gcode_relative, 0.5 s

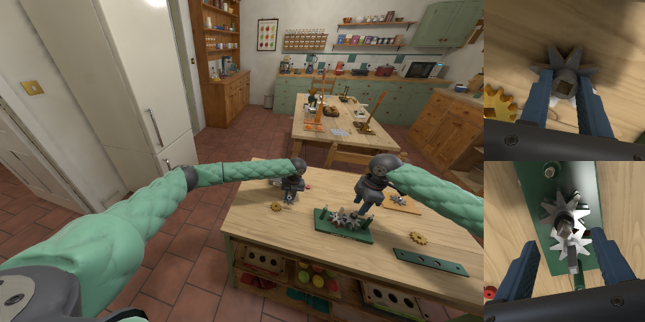R 712 -298 951, 0 0 -100, -100 -2 0, 53. L 797 -31 824, 0 0 -100, 20 -98 0, 25. Base. Camera 148 23 1499, 77 25 -58, 31 -95 -1

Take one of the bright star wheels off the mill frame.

T1 G91 G1 X0.1 Y-0.3 Z-25.1 A0.0 B0.0 C0.0 S40.6
T2 G91 G1 X0.2 Y-0.2 Z-0.5 A0.0 B0.0 C0.0 S1.0
